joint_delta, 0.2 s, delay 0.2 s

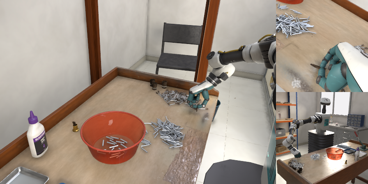R joints -24 84 56 149 -61 -70, 280 -633 21, -8 30 -95, 97 25 0, 0, tips 17 37 106, 19 52 107, 7 44 67, -10 41 60, -21 40 54. Torso joints 271. Camera 179 319 600, 34 -81 -48, -92 -40 3

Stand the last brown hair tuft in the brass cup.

R551503511467452494501t500502499i500498499m500500500r500500500l501500500
